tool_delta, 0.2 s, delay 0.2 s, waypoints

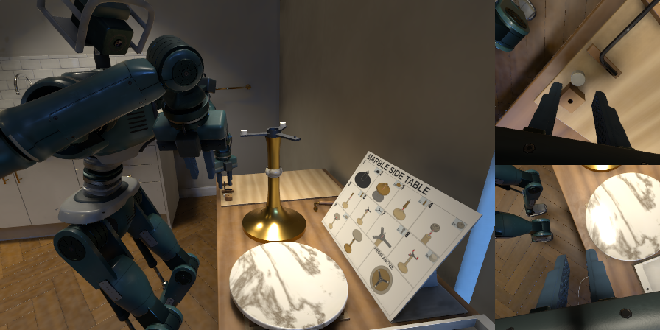R -91 187 477, 3 91 41, 100 -1 -6, 21. L -115 490 1082, 1 100 0, 81 -1 59, 36. Base. Camera 559, -1 35 94, 100 4 0

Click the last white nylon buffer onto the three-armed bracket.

R500500500 L502499503500500500500 B500500500
